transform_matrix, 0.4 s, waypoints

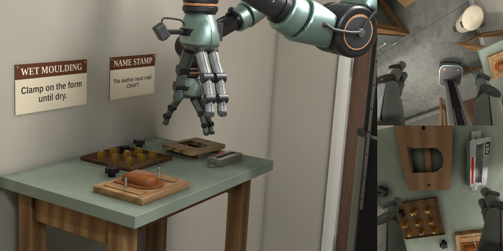R 261 -454 95, 0 0 -100, -40 92 0, 126, tips 0 -84 140, 12 83 141, -12 83 142. L 569 214 295, 0 0 -100, 0 -100 0, 126, tips 0 75 145, 12 -74 147, -12 -74 147. Base. Camera 1044 1165 469, -43 -88 -20, -90 43 5
right matrix: -0.918 -0.396 0.004 0.261 -0.396 0.918 0.004 -0.454 -0.006 0.002 -1.000 0.095; gripper: 0.126; thumb: 0.000 -0.084 0.140; index: 0.012 0.083 0.141; middle: -0.012 0.083 0.142
left matrix: 1.000 0.000 -0.002 0.569 0.000 -1.000 0.001 0.214 -0.002 -0.001 -1.000 0.295; gripper: 0.126; thumb: 0.000 0.075 0.145; index: 0.012 -0.074 0.147; middle: -0.012 -0.074 0.147
base: 0.000 0.000 0.000

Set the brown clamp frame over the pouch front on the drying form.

right matrix: -0.919 -0.394 0.003 0.208 -0.394 0.919 0.003 -0.511 -0.004 0.001 -1.000 0.079
left matrix: 1.000 0.000 -0.001 0.569 0.000 -1.000 0.000 0.214 -0.001 0.000 -1.000 0.295
